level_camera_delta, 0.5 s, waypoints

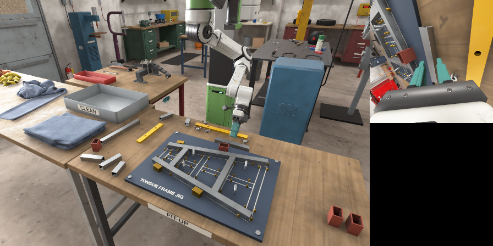R 244 604 918, -30 79 -54, 38 61 70, 29. Base. Camera 658, -1 50 87, 100 1 0

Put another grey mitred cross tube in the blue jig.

R460475502559500467500 B500500500
